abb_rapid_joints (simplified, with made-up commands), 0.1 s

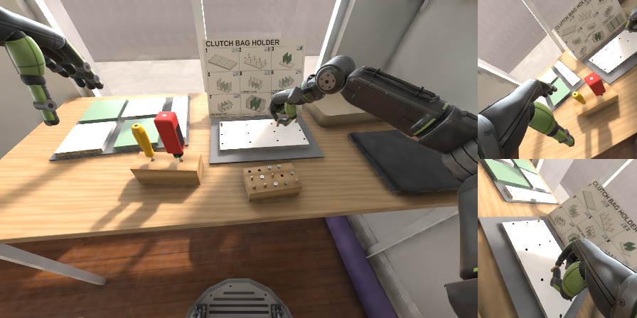R joints 90 41 -81 87 83 -58 10, 593 -130 106, 5 5 -100, 79 61 7, 0, tips 17 36 106, 19 54 108, 6 45 63, -10 42 56, -22 42 51. L joints 139 67 -92 116 98 -96 50, 382 280 306, 0 0 -100, -100 0 0, 96, tips 15 12 123, 21 -106 124, 4 -106 125, -13 -107 122, -28 -104 102. Torso joints 289. Base. Head 0 47. Camera 101 1 457, 68 0 -73, 0 -100 0
T_ROB_R: MoveAbsJ [90.1,40.6,-81.4,86.9,83.3,-58.1,10.1], v10, fine, tool0;
T_ROB_R: g_MoveTo 0.0;
T_ROB_R: Set_thumb [17.5,35.9,105.9];
T_ROB_R: Set_index [18.9,53.8,107.5];
T_ROB_R: Set_middle [6.4,44.7,63.1];
T_ROB_R: Set_ring [-10.1,42.3,56.2];
T_ROB_R: Set_little [-21.8,41.7,51.2];
T_ROB_L: MoveAbsJ [139.0,67.1,-92.1,116.4,98.2,-95.9,49.6], v10, fine, tool0;
T_ROB_L: g_MoveTo 96.0;
T_ROB_L: Set_thumb [15.0,12.0,123.1];
T_ROB_L: Set_index [21.1,-105.7,124.2];
T_ROB_L: Set_middle [4.0,-106.2,125.3];
T_ROB_L: Set_ring [-12.5,-106.9,121.5];
T_ROB_L: Set_little [-28.1,-104.4,102.2];
Set_torso [288.6];
Set_base [0.0,0.0,0.0];
Set_head [0.1,47.2];

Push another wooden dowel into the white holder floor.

T_ROB_R: MoveAbsJ [88.6,33.9,-80.9,72.4,85.4,-56.1,1.7], v600, fine, tool0;
T_ROB_R: g_MoveTo 0.2;
T_ROB_R: Set_thumb [18.5,43.9,101.9];
T_ROB_R: Set_index [19.9,47.1,104.1];
T_ROB_R: Set_middle [6.4,44.8,63.1];
T_ROB_R: Set_ring [-10.5,41.9,56.6];
T_ROB_R: Set_little [-21.5,41.9,51.3];
T_ROB_L: MoveAbsJ [138.9,67.2,-92.1,116.5,98.2,-95.9,49.7], v10, fine, tool0;
Set_base [0.1,-0.1,0.0];
Set_head [-0.1,47.1];
